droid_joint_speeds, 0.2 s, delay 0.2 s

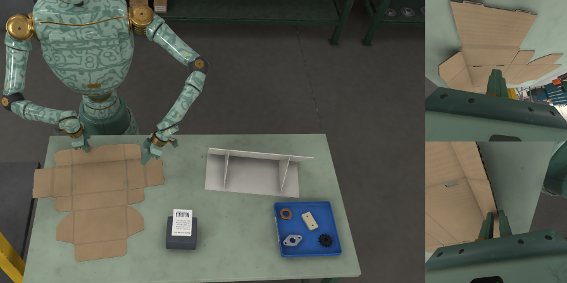R joints 39 21 -56 102 82 -112 6, 404 -54 59, 2 21 -98, -100 1 -2, 13. L joints 70 48 -92 87 109 -45 -57, 524 186 83, 23 -54 -81, 96 -2 28, 0. Torso joints 371. Base. Camera 1564 184 1699, -56 16 -81, 18 98 7

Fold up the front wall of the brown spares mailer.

[0.00, 0.00, 0.00, 0.00, 0.00, 0.00, 0.00, 0.94, -0.24, -0.37, 0.42, -0.92, 0.55, -0.31, -0.84, 1.00, 0.000, 0.000, 0.000, 0.00]
